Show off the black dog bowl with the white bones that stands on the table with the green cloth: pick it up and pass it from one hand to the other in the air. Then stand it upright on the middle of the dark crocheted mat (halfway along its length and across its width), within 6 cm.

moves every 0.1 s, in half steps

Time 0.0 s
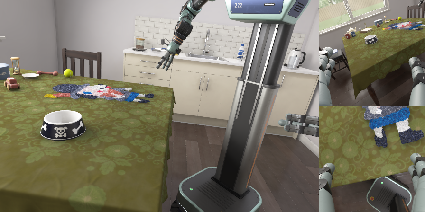C520 R506545541459591496529517594126t500425646i512574647m488574647e541464617 L582543365411511545546533582126t500575645i512426647m488426647e653495404

R502498502 L502498502
L500498502
L496496498498498502500
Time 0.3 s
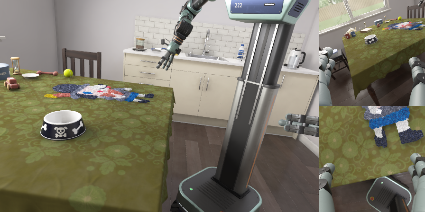C520 R506545541459591496529517594126t500425646i512574647m488574647e541464617 L582543365411511545546533582126t500575645i512426647m488426647e653495404

L485492493497494506500
L477488490495492509500
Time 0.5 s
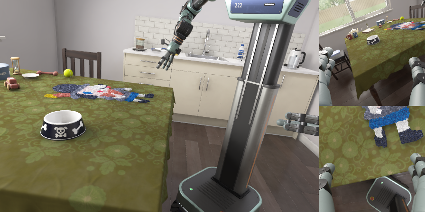C520 R506545541459591496529517594126t500425646i512574647m488574647e541464617 L580542364410510542543536583126t500575645i512426647m488426647e652495405

L466484485493488511500
L460478480491484515500
